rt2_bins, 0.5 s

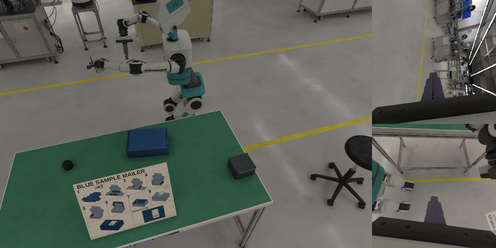R 445 -55 189, 1 42 -91, 100 -3 0, 0. L 730 -39 173, 54 -76 -37, 22 -30 93, 0. Base. Camera 177 1696 1182, -8 -69 -72, -99 13 -1

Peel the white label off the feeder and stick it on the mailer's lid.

0 128 129 128 128 128 128 254 128 129 127 128 128 128 255 172 133 178
